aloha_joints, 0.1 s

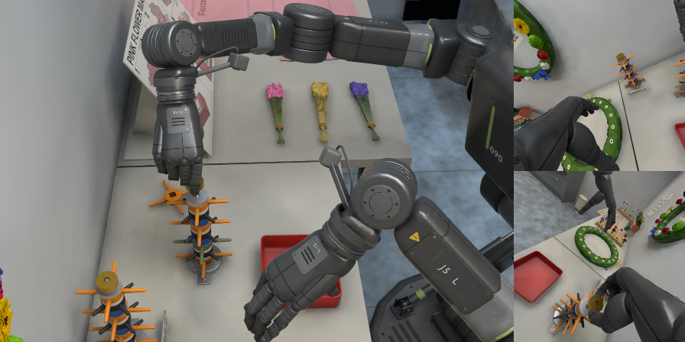R joints 110 22 -75 44 112 -86 -48, 651 -135 226, 0 0 -100, 28 96 0, 15, tips 15 25 124, 15 66 125, 7 43 66, -9 41 58, -21 40 53. L joints 102 31 -61 90 61 -99 49, 600 147 238, 0 0 -100, -100 0 0, 96, tips 15 12 123, 21 -106 124, 4 -106 125, -13 -107 122, -28 -104 102. Torso joints 185. Camera 811 560 973, -25 -65 -72, -93 37 -1
[1.780, 0.539, -1.059, 1.564, 1.059, -1.723, 0.854, 1.00, 0.015, 0.012, 0.123, 0.021, -0.106, 0.124, 0.004, -0.106, 0.125, -0.013, -0.107, 0.122, -0.028, -0.104, 0.102, 1.922, 0.382, -1.314, 0.762, 1.949, -1.496, -0.836, 0.16, 0.015, 0.025, 0.124, 0.015, 0.066, 0.125, 0.007, 0.043, 0.066, -0.009, 0.041, 0.058, -0.021, 0.040, 0.053, 0.185]

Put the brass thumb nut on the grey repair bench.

[1.779, 0.539, -1.059, 1.565, 1.060, -1.723, 0.855, 1.00, 0.015, 0.012, 0.123, 0.021, -0.106, 0.124, 0.004, -0.106, 0.125, -0.013, -0.107, 0.122, -0.028, -0.104, 0.102, 1.988, 0.436, -1.310, 0.838, 1.917, -1.498, -0.664, 0.00, 0.016, 0.037, 0.121, 0.017, 0.056, 0.123, 0.007, 0.043, 0.064, -0.010, 0.042, 0.056, -0.021, 0.041, 0.052, 0.185]
